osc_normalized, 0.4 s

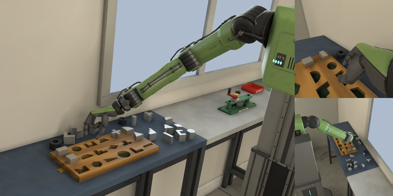R 371 -596 74, 47 15 -87, 50 -86 12, 20, tips 15 23 124, 15 71 125, 6 44 74, -10 40 66. Camera 1181 476 786, -67 -65 -37, -73 68 12

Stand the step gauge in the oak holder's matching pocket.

[-0.447, 0.041, -0.007, 0.026, 0.092, 0.455, 0.59, 0.000, 0.000, 0.000, 0.000, 0.000, 0.000, 0.000, 0.000, 0.000, 0.000, 0.000, 0.000]
